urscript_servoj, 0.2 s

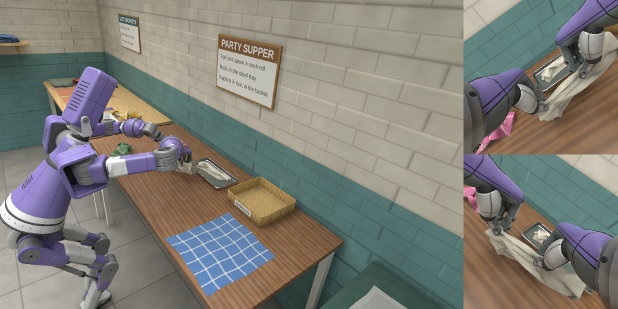R joints 132 30 -107 98 58 -49 70, 615 -19 99, 7 11 -99, 96 27 10, 0, tips 17 37 125, 22 51 126, 3 47 125, -12 48 121. L joints 104 41 -71 105 47 -70 56, 607 94 96, 8 -10 -99, -98 15 -10, 0, tips 16 -38 125, 22 -52 126, 4 -50 126, -12 -47 122. Torso joints 343. Base. Camera -92 -1303 937, 57 68 -46, 79 -61 7
servoj([2.2972, 0.5289, -1.8742, 1.7046, 1.0138, -0.8635, 1.2199]) # right
rq_move(255) # right
set_thumb([0.017, 0.037, 0.125]) # right
set_index([0.022, 0.051, 0.126]) # right
set_middle([0.003, 0.047, 0.125]) # right
set_ring([-0.012, 0.048, 0.121]) # right
servoj([1.8162, 0.7178, -1.2459, 1.8255, 0.8201, -1.2183, 0.9850]) # left
rq_move(255) # left
set_thumb([0.016, -0.038, 0.125]) # left
set_index([0.022, -0.052, 0.126]) # left
set_middle([0.004, -0.050, 0.126]) # left
set_ring([-0.012, -0.047, 0.122]) # left
set_torso([0.343])
set_base([0.000, 0.000, 0.0000])

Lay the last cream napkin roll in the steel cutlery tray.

servoj([2.2988, 0.5284, -1.8734, 1.7077, 1.0139, -0.8660, 1.2220]) # right
set_thumb([0.016, 0.053, 0.119]) # right
set_index([0.020, 0.041, 0.122]) # right
set_middle([0.004, 0.045, 0.123]) # right
set_ring([-0.012, 0.046, 0.120]) # right
servoj([1.8156, 0.7213, -1.2452, 1.8298, 0.8201, -1.2179, 0.9861]) # left
set_thumb([0.016, -0.049, 0.122]) # left
set_index([0.021, -0.044, 0.123]) # left
set_middle([0.004, -0.048, 0.125]) # left
set_base([0.023, -0.030, -0.0015])
